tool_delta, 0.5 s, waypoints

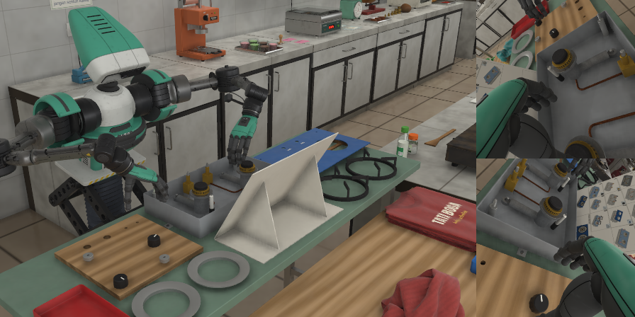R -273 729 1379, 0 100 1, 81 0 59, 84, tips 15 -3 124, 21 96 126, 4 96 125, -12 97 122, -28 97 106. L 0 722 1697, 0 100 0, 46 0 89, 84, tips 15 3 125, 21 -96 125, 4 -97 125, -12 -97 122, -28 -98 106. Base. Camera 872, 0 40 92, 100 0 0

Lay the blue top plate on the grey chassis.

R500501500500500500501t500500500i500500500m500500500r500500500l500500500 L500501500500500500501t500500500i500500500m500500500r500499500l500499500 B500582499
